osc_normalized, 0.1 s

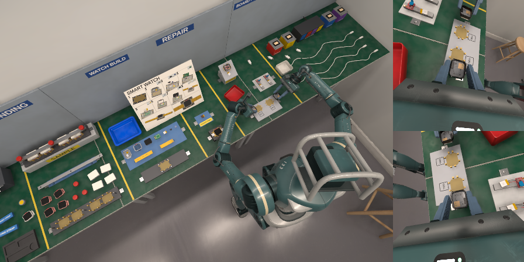R 548 -236 912, -11 61 -79, 99 17 -1, 38. L 516 -47 910, 2 -72 -69, -98 -15 13, 39. Base. Camera 72 469 2159, 33 -10 -94, -35 -94 -2

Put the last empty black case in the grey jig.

[-0.022, 0.076, -0.011, 0.000, 0.000, 0.000, 0.38, 0.005, -0.078, -0.011, 0.001, -0.017, 0.000, 0.35, 0.000, 0.000, 0.000]
